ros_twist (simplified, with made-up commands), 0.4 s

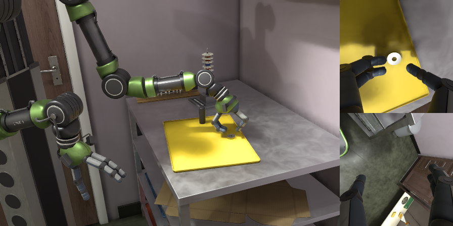R 304 -239 904, 57 -6 -82, 82 -7 57, 126, tips 0 -75 146, 12 74 147, -12 74 147. L 623 263 831, 14 -3 -99, 97 -20 14, 36, tips 0 27 130, 12 -26 130, -12 -26 130. Base. Camera 699 -939 1435, -24 89 -39, 97 22 -7

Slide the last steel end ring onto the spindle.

right_twist: {linear: {x: 0.000, y: 0.000, z: 0.000}, angular: {x: 0.00, y: 0.00, z: 0.00}}
right_gripper: {position: 0.126}
right_thumb: {thumb_x: 0.000, thumb_y: 0.000, thumb_z: 0.000}
right_index: {index_x: 0.000, index_y: 0.000, index_z: 0.000}
right_middle: {middle_x: 0.000, middle_y: 0.000, middle_z: 0.000}
left_twist: {linear: {x: -0.001, y: 0.004, z: 0.000}, angular: {x: 0.00, y: 0.00, z: 0.00}}
left_gripper: {position: 0.036}
left_thumb: {thumb_x: 0.000, thumb_y: 0.000, thumb_z: 0.000}
left_index: {index_x: 0.000, index_y: 0.000, index_z: 0.000}
left_middle: {middle_x: 0.000, middle_y: 0.000, middle_z: 0.000}
cmd_vel: {linear: {x: 0.000, y: 0.000}, angular: {z: 0.000}}
